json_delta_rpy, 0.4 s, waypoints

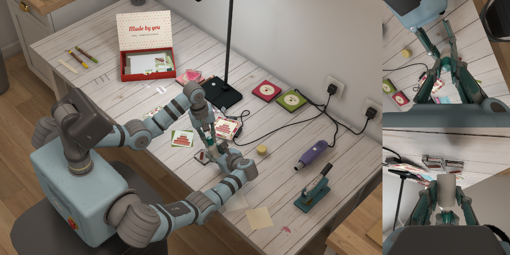R 550 6 82, 18 85 -50, -98 12 -15, 38. L 543 26 146, 12 -23 -96, -85 48 -23, 19. Camera -310 -784 1527, 46 49 -75, 73 -69 0

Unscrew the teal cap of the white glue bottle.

{"right": {"position": {"x": 0.0, "y": -0.9, "z": 0.4}, "rotation": {"roll": 0.1, "pitch": 0.0, "yaw": 0.0}, "grip": 0.26}, "left": {"position": {"x": 0.1, "y": 0.1, "z": -0.1}, "rotation": {"roll": -0.8, "pitch": 12.5, "yaw": 48.8}, "grip": 0.00}}
